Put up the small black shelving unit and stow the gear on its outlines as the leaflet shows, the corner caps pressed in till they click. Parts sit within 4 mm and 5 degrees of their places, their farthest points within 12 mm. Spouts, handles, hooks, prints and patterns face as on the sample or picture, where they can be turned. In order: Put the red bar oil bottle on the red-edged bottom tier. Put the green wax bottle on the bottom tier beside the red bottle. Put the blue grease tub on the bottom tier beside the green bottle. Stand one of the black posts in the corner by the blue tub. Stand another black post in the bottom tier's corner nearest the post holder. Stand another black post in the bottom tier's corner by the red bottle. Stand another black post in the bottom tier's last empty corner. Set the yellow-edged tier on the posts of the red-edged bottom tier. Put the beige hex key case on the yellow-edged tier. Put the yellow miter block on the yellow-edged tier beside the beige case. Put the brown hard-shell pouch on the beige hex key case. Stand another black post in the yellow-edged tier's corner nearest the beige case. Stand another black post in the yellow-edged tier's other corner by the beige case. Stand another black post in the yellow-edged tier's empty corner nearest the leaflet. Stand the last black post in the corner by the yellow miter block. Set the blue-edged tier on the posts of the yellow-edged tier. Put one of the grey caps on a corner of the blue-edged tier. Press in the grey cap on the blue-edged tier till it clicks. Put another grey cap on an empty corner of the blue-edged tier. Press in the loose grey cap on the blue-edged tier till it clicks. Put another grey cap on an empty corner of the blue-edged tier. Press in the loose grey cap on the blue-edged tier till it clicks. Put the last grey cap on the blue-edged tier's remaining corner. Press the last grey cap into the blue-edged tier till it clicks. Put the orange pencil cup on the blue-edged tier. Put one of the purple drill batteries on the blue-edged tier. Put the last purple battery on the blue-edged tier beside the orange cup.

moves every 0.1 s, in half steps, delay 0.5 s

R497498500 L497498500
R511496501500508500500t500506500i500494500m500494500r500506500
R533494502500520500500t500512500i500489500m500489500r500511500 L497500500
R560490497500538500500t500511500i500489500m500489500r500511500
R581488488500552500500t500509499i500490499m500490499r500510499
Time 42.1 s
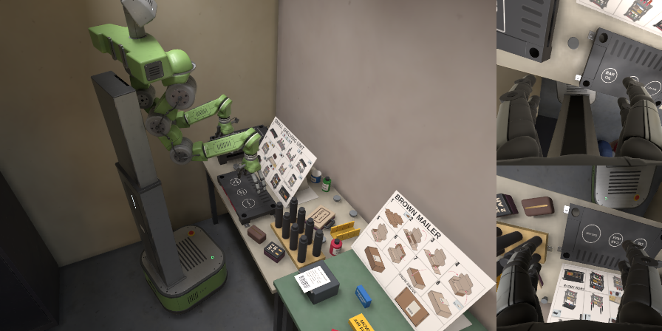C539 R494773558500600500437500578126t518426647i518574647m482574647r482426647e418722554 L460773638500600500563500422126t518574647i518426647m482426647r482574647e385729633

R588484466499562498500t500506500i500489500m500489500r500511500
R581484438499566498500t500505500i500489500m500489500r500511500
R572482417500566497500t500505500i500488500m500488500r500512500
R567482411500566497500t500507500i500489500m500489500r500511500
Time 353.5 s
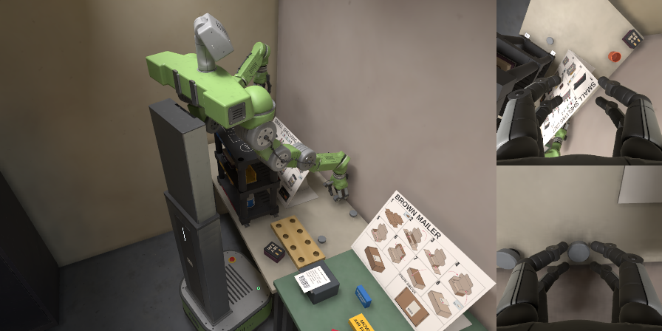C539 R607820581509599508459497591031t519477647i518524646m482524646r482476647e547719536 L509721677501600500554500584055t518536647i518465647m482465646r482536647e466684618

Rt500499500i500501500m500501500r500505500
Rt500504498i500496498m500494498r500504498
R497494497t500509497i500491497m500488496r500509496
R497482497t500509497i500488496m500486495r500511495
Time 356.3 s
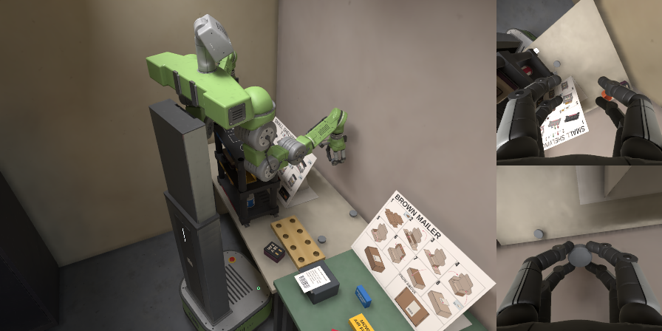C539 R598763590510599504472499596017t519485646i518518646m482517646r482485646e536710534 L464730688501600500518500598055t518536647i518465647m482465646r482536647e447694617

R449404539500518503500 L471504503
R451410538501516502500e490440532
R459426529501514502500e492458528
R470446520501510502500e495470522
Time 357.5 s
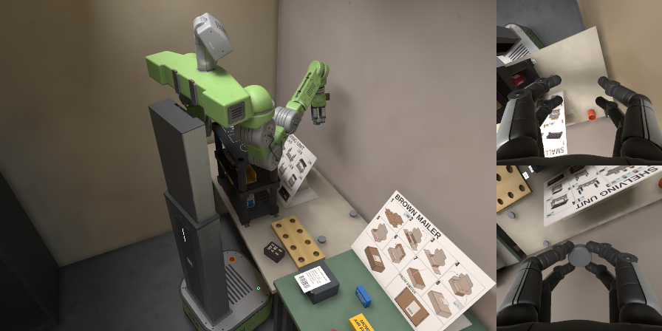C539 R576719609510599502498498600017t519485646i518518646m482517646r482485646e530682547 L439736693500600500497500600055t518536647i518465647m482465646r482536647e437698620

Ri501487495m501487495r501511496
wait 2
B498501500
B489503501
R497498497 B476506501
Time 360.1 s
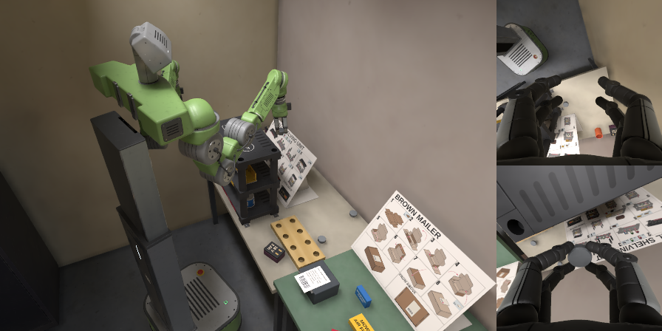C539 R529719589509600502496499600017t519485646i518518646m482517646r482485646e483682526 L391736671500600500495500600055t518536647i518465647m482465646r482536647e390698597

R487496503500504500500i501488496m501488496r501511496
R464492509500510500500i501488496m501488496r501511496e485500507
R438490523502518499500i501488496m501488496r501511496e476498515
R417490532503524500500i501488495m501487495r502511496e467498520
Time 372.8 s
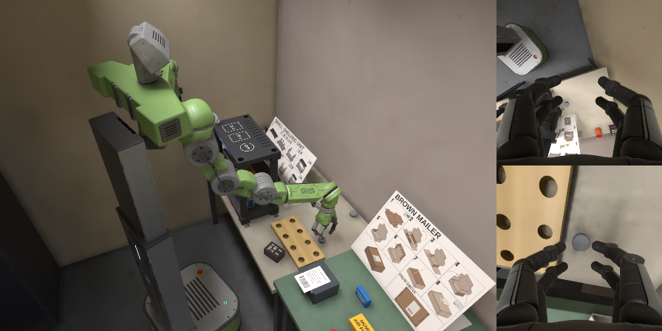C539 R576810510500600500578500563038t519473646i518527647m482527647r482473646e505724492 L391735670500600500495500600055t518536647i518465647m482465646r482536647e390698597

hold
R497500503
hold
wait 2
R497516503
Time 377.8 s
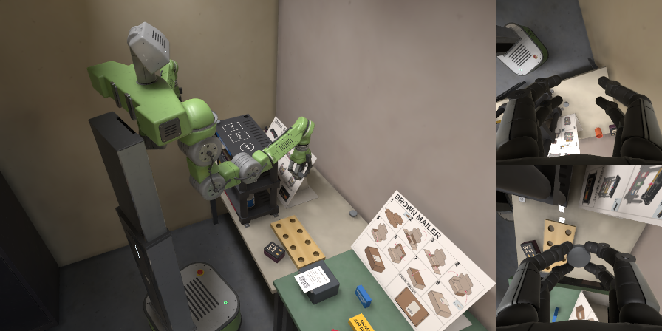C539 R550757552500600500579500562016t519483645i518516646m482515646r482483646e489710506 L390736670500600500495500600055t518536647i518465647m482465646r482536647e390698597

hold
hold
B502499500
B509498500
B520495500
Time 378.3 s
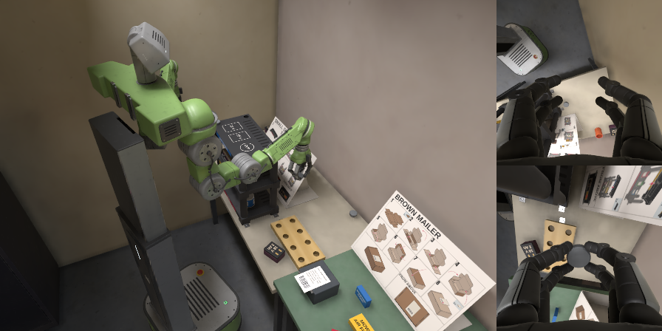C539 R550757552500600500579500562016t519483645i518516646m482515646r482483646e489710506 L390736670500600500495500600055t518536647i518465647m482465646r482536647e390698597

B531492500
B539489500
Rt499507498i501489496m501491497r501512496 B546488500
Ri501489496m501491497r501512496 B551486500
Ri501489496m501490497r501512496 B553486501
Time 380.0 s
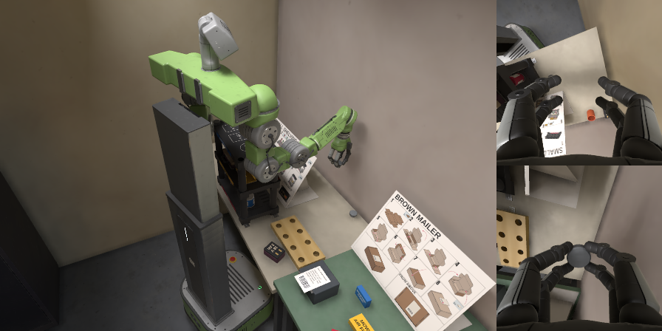C539 R599758575500600500578500562016t519484646i518516646m482515646r482483646e537710528 L440736693499600500495500600055t518536647i518465647m482465646r482536647e437698619

Ri502489496m502490497r502512496
Ri502489496m502490497r502512496
Ri502489496m502490497r502512496
Ri502489496m502490496r502512496
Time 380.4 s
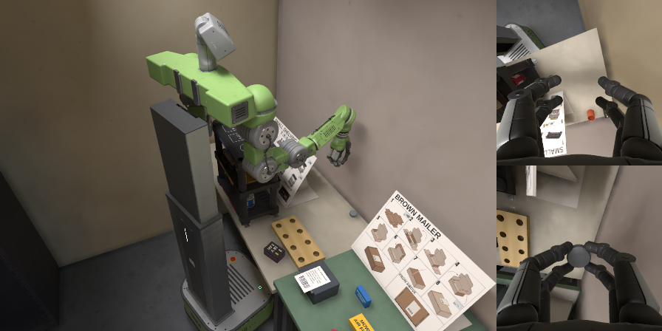C539 R597756574501600500578500562016t519484646i518516646m482515646r482483646e537710529 L438735692500600500495500600055t518536647i518465647m482465646r482536647e438698619

Ri502489496m502490496r502512496
R494496502i502489496m502490496r502512496
R479490512500498500500i502489496m502490496r502512496
R459480526i502489496m502490496r502512496
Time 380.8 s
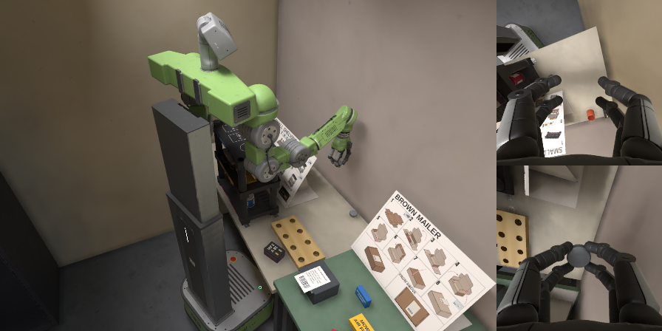C539 R599757575500600500578500562016t519484646i518516646m482515646r482483646e538710529 L439736693500600500495500600055t518536647i518465647m482465646r482536647e438698620

R435470538500498500500i502489496m502490496r502512496
R419462546i502489496m502490496r502512495
R410456551500498500500i502489496m502490496r502512495
R408454552i502489496m502490496r502512495
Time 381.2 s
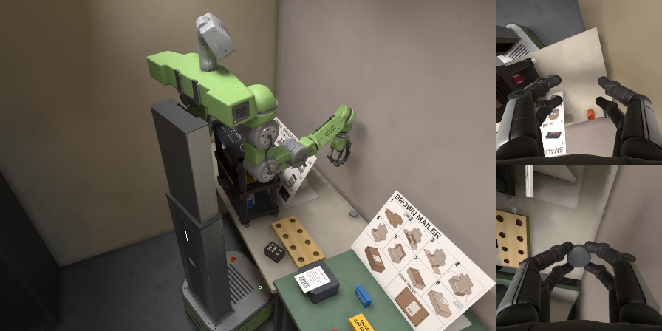C539 R598756575500600500578500562016t519484646i518516646m482515646r482483646e538710529 L439736693500600500495500600055t518536647i518465647m482465646r482536647e438698620

R410456554500498503500i502489496m502490496r502511496
R411458553500498503500i502489496m502490496r502511496
R411456553i502489496m502490496r502511496e474474524
R410456551i502489496m502490496r502512496e475480526
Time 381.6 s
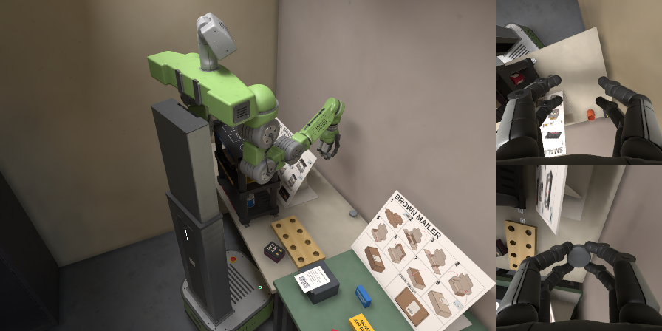C539 R584750584501600500578499563016t519484646i518516646m482515646r482484646e532707530 L439736693500600500495500600055t518536647i518465647m482465646r482536647e438698620

R411456553501498502500i502489496m502490496r502512496e475474529 Le501502502
R410456554i502489496m502490496r502512496
R410456551i502489496m502490496r502512496
R410456551i502489496m502490496r502512495e475472539
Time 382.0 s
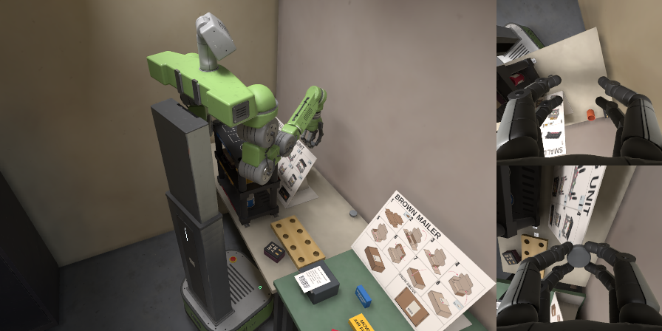C539 R566741596501600500577500564016t519484646i518516646m482515646r482484646e524700534 L439736693500600500495500600055t518536647i518465647m482465646r482536647e438698620

R410456551501498502500i502489496m502490496r502512495
R408458552i502489496m502490496r502512495
R410456551i502489496m502490496r502511496
R409458550i502489496m502490496r502511496e469466547
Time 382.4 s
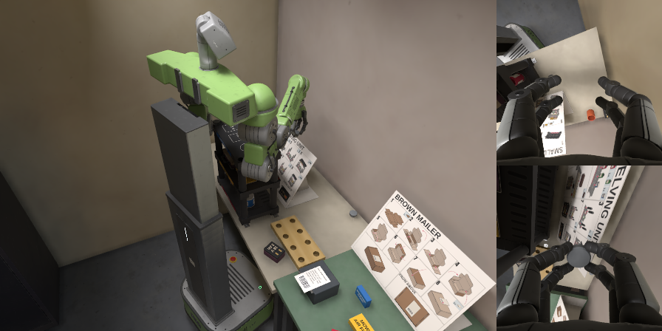C539 R547733607501600500576500565016t519484646i518516646m482515646r482483646e519694539 L439736693500600500495500600055t518536647i518465647m482465646r482536647e438698620

R406462549i502489496m502490496r502511496e467476551
R403466549i502489496m502490497r502512496
R401472543i502489496m502490497r502512496
R398478537501504502500i502489496m502490496r502512496
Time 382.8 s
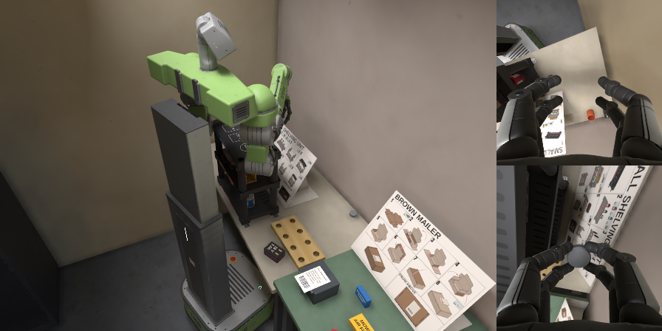C539 R529724619500600500576500566016t519484646i518516646m482515646r482484646e513687547 L439736693500600500495500600055t518536647i518465647m482465646r482536647e438698620

R397486536503506500500i502489496m502490496r502512496
R409496531503506500500i502489496m502490496r502512496e458494537
R440518518i502489496m502490496r502512495
R473532504i502489496m502490496r502512495
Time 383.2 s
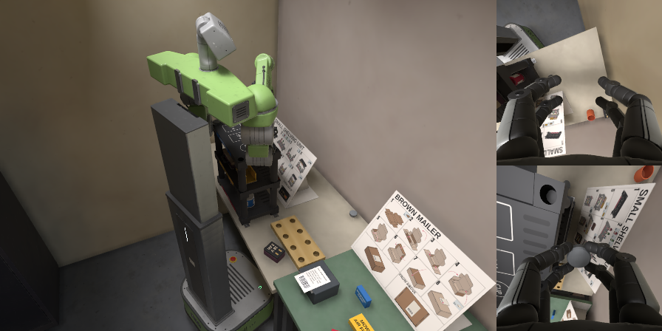C539 R509717630500600499576500566016t519484645i518516646m482515646r482484646e506681556 L439736693500600500495500600055t518536647i518465647m482465646r482536647e438698620

R493528498i502489496m502490496r502512495
R501518494i502489496m502490496r502511496
R502508496i502489496m502490496r502511496
R499504496i502489496m502490496r502511496
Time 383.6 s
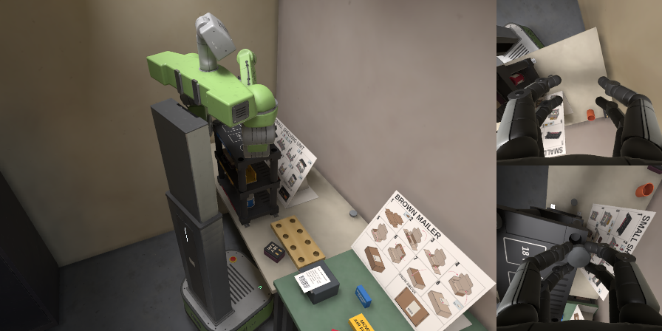C539 R490715638500600500578500563016t519484646i518516646m482515646r482483646e497676564 L439736693500600500495500600055t518536647i518465647m482465646r482536647e438699620

Ri502489496m502490496r502511496
Ri502489496m502490497r502511496
Ri502489496m502490497r502511496
Ri502489496m502490496r502511496
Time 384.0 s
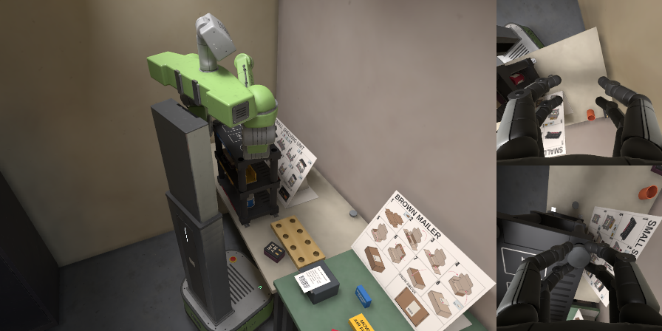C539 R488720638500600500578500563016t519484645i518516646m482515646r482484646e495680564 L439736693500600500495500600055t518536647i518465647m482465646r482536647e438699620

Ri502489496m502490496r502511496
Ri502489496m502490496r502511496
R502498496i502489496m502490496r502511496
R502498496i502489496m502490496r502511496
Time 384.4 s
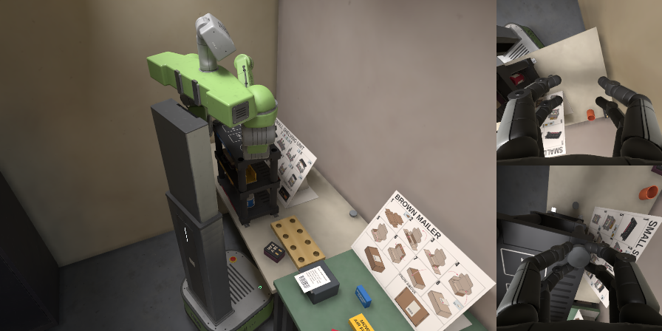C539 R488721638500600500578500563016t519484645i518516646m482515646r482484646e495681564 L439736693500600500495500600055t518536647i518465647m482465646r482536647e438699620

R501498494i502489496m502490496r502511496
Ri502489496m502490496r502511496
Ri502489496m502490496r502511496
Ri502489496m502490496r502511496
R500502497i502489496m502490496r502511496
R502510496499500498500i502489496m502490497r502511496
R502514496i502489496m502490497r502511496
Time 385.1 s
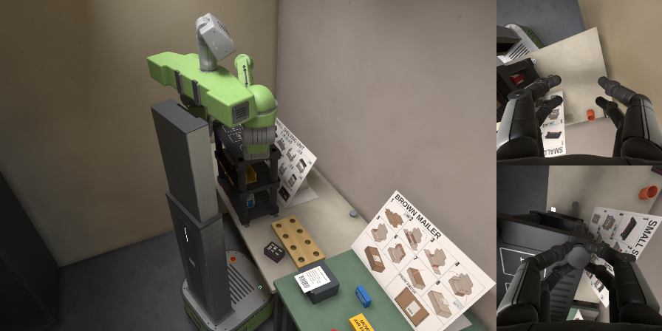C539 R488721638500600500578500563016t519484645i518516646m482515646r482484646e496681564 L439736693500600500495500600055t518536647i518465647m482465646r482536647e438699620

R499514496i502489496m502490496r502511496
R499512496i502489496m502490496r502511496
R499512496t499506498i502490497m502491497r502510497
R500510497t500503499i501495499m501496499r501505499
Rt500499500i500500499m500501500r500500499
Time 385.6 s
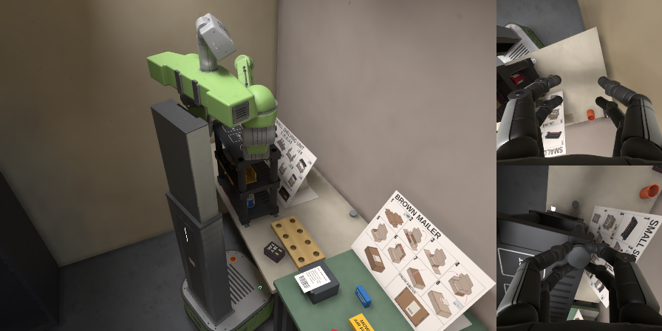C539 R488722638501600499578500563016t519484645i518516646m482515646r482484646e496681564 L439736693500600500495500600055t518536647i518465647m482465646r482536647e438699620

Rt500499500i500501500m500501500r500499500
Rt500498500i500502500m500502500r500499500
Rt500498500i500502500m500502500r500498500
Rt500496500i500504500m500504500r500496500
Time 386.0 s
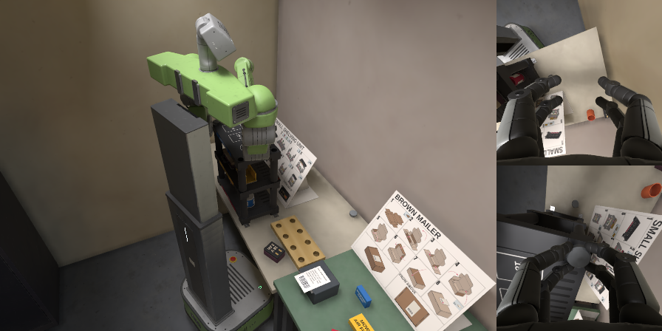C539 R488725638501600499578500563016t519484646i518516646m482515646r482483646e495683564 L439736693500600500495500600055t518536647i518465647m482465646r482536647e438699620

R501498494t499491500i500509500m500510500r500491500
Rm500508500
Rt500496500r500495500
hold
hold
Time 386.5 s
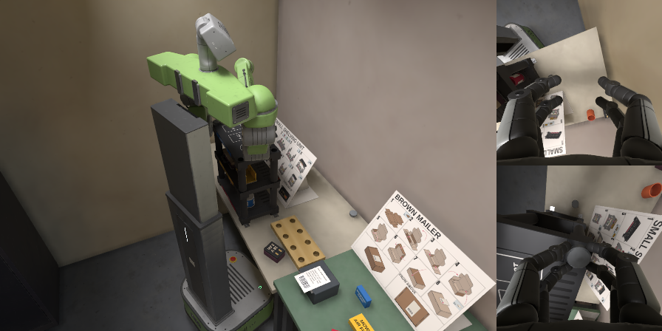C539 R488725638501600499578500563022t519481646i518519646m482518646r482481646e495684564 L439736693500600500495500600055t518536647i518465647m482465646r482536647e438699620

Rt500500501
hold
R499488496e499500506 Le500498503
R497472497501500502500t500501500
R497466497t500505500i500496501m500496501r500504501
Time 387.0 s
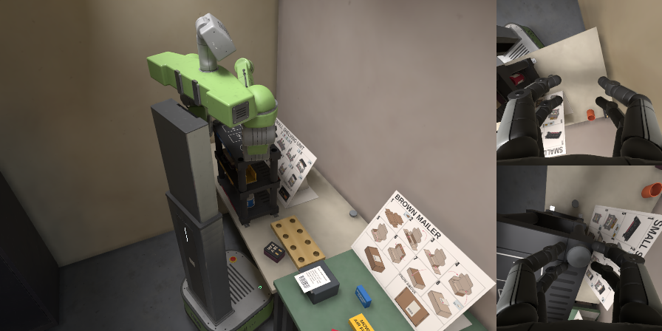C539 R488725638501600499578500563038t519473646i518527646m482527646r482473646e495684564 L439736693500600500495500600055t518536647i518465647m482465646r482536647e438699620

R499472496t500505500
R500482497t500505500i500495500m500495500r500504500
R500490497t500505500i500494500m500494500r500506500
Rt500505500i500494500m500494500r500506500
R499500496t500505500i500494500m500494500r500505500
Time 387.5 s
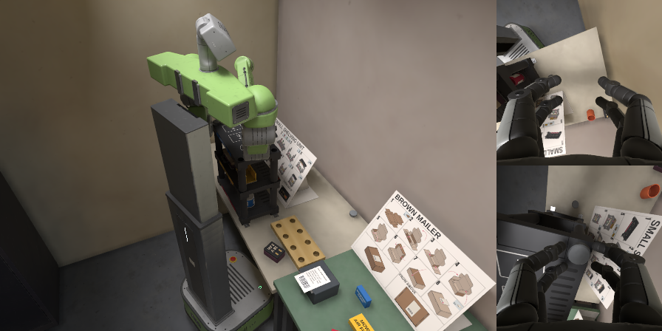C539 R488722638500600500578500563038t519473647i518527646m482527646r482473646e495683564 L439736693500600500495500600055t518536647i518465647m482465646r482536647e438698620

R499502496t500505500i500494500m500494500r500506500
R499504496t500505500i500494500m500494500r500506500
R500504497t500505500i500494500m500494500r500505500
R500506497t500505500i500494500m500494500r500506500
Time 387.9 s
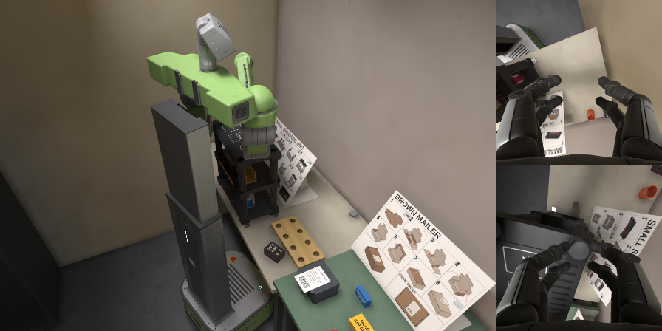C539 R488719638500600500578500563025t519480647i518521647m482521647r482479647e495680565 L439736693500600500495500600055t518536647i518465647m482465646r482536647e438698620

R501510494t500505500i500494500m500494500r500506500
R501516494t500505500i500494500m500494500r500506500
R501530492t500505500i500494500m500495500r500506500
R500550484t500502499i500496498m500496498r500504498
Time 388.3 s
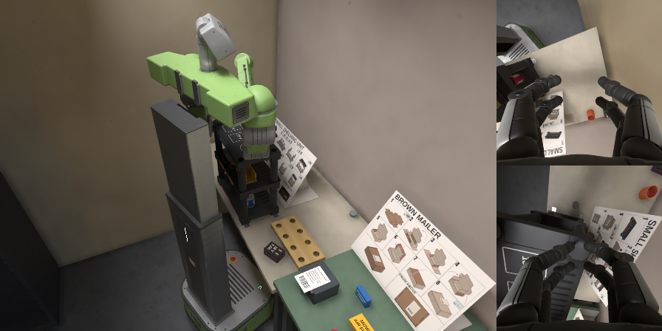C539 R488720638500600500578500563011t519487647i518514647m482514647r482485647e495680564 L439736693500600500495500600055t518536647i518465647m482465646r482536647e438698620

R500558482t500506497i500490496m500490496r500509496
Rt500509495i500485493m500484493r500514494
R501536492t499509496i500484494r500513495
R500510500i500485494
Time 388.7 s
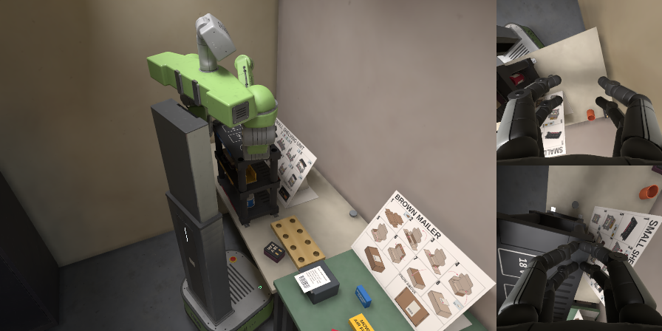C539 R488722638500600500578500563000t519493647i518507647m482507647r482492647e496682564 L439736693500600500495500600055t518536647i518465647m482465646r482536647e438698620

R498492501t499504498i500490496m500489496r500508497
R499478498t500494500i500503499m500503499r500496499
R497470497t500485501i500514501m500515501r500486501
R498476494t500484501i500517501m500517501r500484501
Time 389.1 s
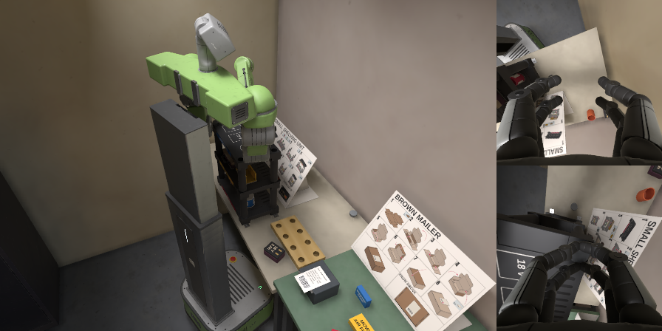C539 R488722638500600503578498563000t519495645i518507646m482507645r482495645e496684563 L438736693500600500495500600055t518536647i518465647m482465646r482536647e438698620

R498486494
R501492494
Rr500497500
hold
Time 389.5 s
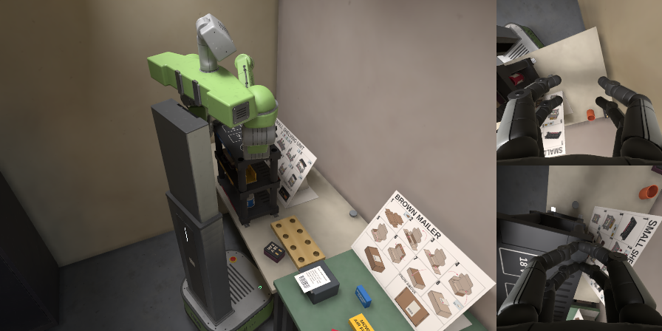C539 R488720638500600500578500563000t518491646i518507645m482507645r482492645e496680564 L439736693500600500495500600055t518536647i518465647m482465646r482536647e438698620

hold
hold
hold
hold
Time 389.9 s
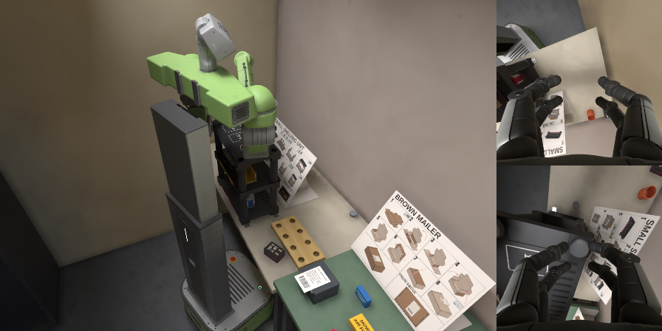C539 R488717638500600500578500563029t518477647i518522647m482522647r482478647e495678564 L439736693500600500495500600055t518536647i518465647m482465646r482536647e438698620

R506484492e503496503 L518498493500504500500
R518474488500498500500t500498500i500503500m500503500r500498500 L539498491500510500500
R549486475502494499500t500496500i500504500m500504500r500496500 L565498488500516500500
R579514458502490499500i500504500 L583498484500520500500
R596530449500486500500 L596498481500524500500
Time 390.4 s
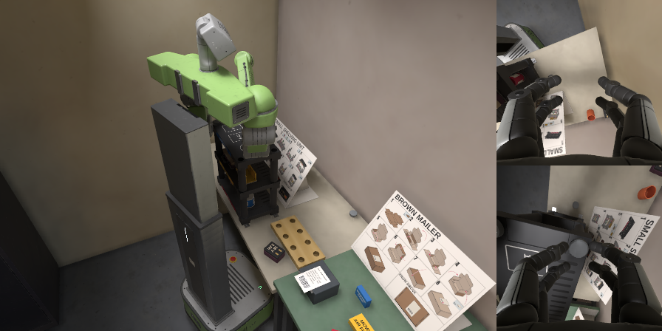C539 R488717638500600500578500563030t518477647i518523647m482523647r482477647e496677564 L439736693500600500495500600055t518536647i518465647m482465646r482536647e438698620

R600532448500486500500 L600498480500526500500
R599534450500486500500 L596500481502526499500
R597536451500486497500 L588500484502522499500
R594536451500486497500 L571500485500518500500
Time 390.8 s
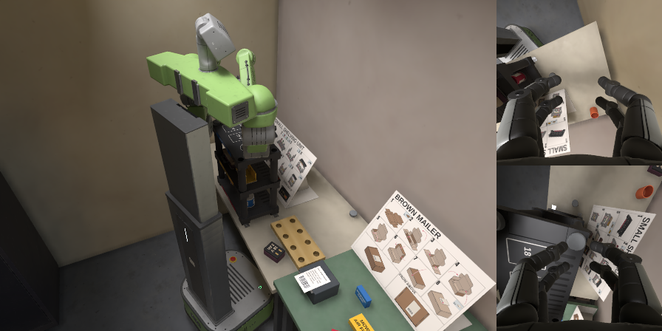C539 R492714636500600500577500564034t518475647i518525647m482525647r482475647e498677562 L446736692500600500501500600055t518536647i518465647m482465646r482536647e441698619

R596536449500486497500 L551498489499514498500
R596536449499486498500 L525498492
R597538448499484498500 L509498495
R596538447500484497500
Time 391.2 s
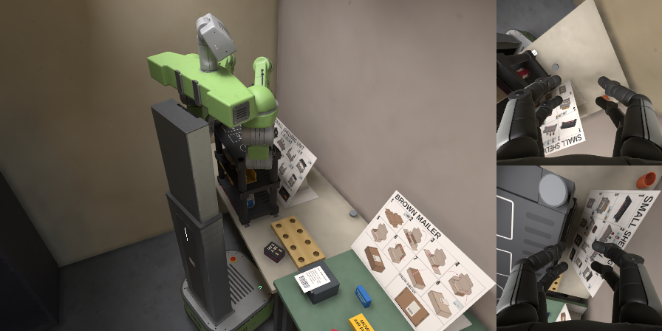C539 R513721626500600501570499571038t518473647i518527647m482527647r482473647e506685553 L466736688499600500519500598055t518536647i518465647m482465646r482536647e448698617

R595536445500486497500
R592534442500486497500
R591534440500484497500e526526468
R589536435500482497500
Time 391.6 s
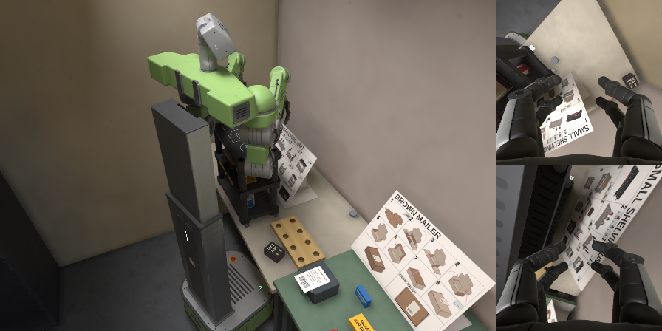C539 R532729616501600502562498578038t518473647i518527647m482527647r482473647e513693545 L477736687500600500528500596055t518536647i518465647m482465646r482536647e452698618

R586536431502482496500
R579538427502480496500e515532462
R574542423501476494500
R571550426501472494500
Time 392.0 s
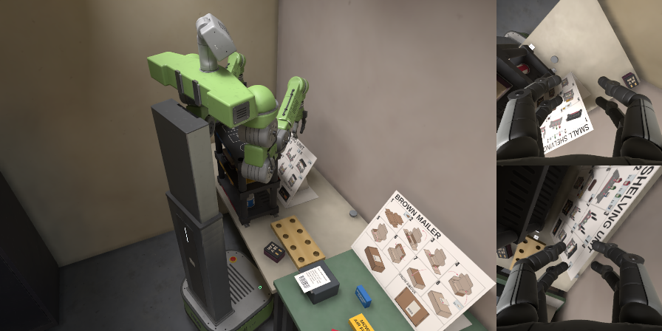C539 R552736606501600502554497584038t518473647i518527647m482527647r482473647e520701539 L477736687500600500528500596055t518536647i518465647m482465646r482536647e452698618

R569560433501472494500
R568568438499470496500
R567572442499470496500
R568576447499468496500
